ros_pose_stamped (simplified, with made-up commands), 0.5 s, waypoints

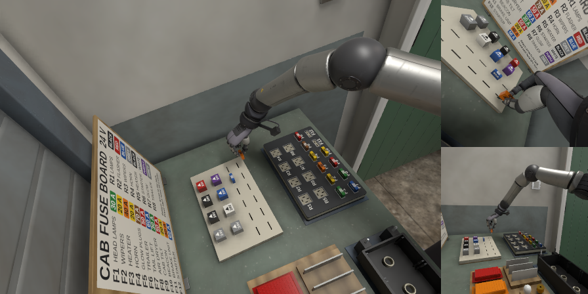R 454 -549 84, 0 0 -100, 100 2 0, 0, tips 13 30 104, 13 47 106, 6 37 54, -8 35 49. Base. Camera 563 -60 737, -7 -64 -77, -93 33 -19
pose: {position: {x: 0.4542, y: -0.5494, z: 0.0843}, orientation: {x: 0.700, y: 0.714, z: 0.001, w: 0.001}}
gripper: {position: 0.0000}
thumb: {thumb_x: 0.0128, thumb_y: 0.0300, thumb_z: 0.1041}
index: {index_x: 0.0134, index_y: 0.0471, index_z: 0.1060}
middle: {middle_x: 0.0056, middle_y: 0.0371, middle_z: 0.0545}
ring: {ring_x: -0.0082, ring_y: 0.0348, ring_z: 0.0487}
base: {forward: 0.0000, left: 0.0000, turn_left: 0.000}

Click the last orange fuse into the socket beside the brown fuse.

pose: {position: {x: 0.2433, y: -0.5130, z: 0.0927}, orientation: {x: 0.709, y: 0.706, z: 0.002, w: 0.001}}
thumb: {thumb_x: 0.0137, thumb_y: 0.0379, thumb_z: 0.1018}
index: {index_x: 0.0145, index_y: 0.0389, index_z: 0.1033}
middle: {middle_x: 0.0056, middle_y: 0.0371, middle_z: 0.0543}
ring: {ring_x: -0.0081, ring_y: 0.0349, ring_z: 0.0486}
base: {forward: -0.0001, left: 0.0001, turn_left: 0.000}
